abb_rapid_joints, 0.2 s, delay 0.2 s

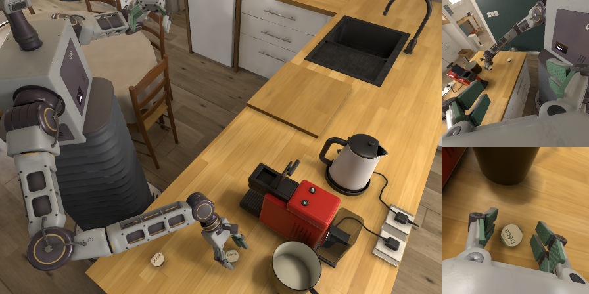R joints 8 65 -20 99 -151 69 71, 579 -580 49, 41 -42 -81, -72 -70 0, 75. L joints 58 49 -23 120 -51 88 -31, 383 99 511, -23 -82 -53, -96 27 -1, 112. Torso joints 484. Camera 480 -914 1041, 10 63 -77, 99 -16 0
T_ROB_R: MoveAbsJ [8.1,64.6,-20.2,99.3,-151.1,69.2,71.0], vmax, fine, tool0;
T_ROB_R: g_MoveTo 74.9;
T_ROB_L: MoveAbsJ [58.1,48.6,-22.7,120.3,-51.3,88.0,-30.6], vmax, fine, tool0;
T_ROB_L: g_MoveTo 112.0;
Set_torso [484.2];

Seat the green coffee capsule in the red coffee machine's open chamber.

T_ROB_R: MoveAbsJ [7.8,64.2,-20.5,98.8,-151.6,68.5,71.2], vmax, fine, tool0;
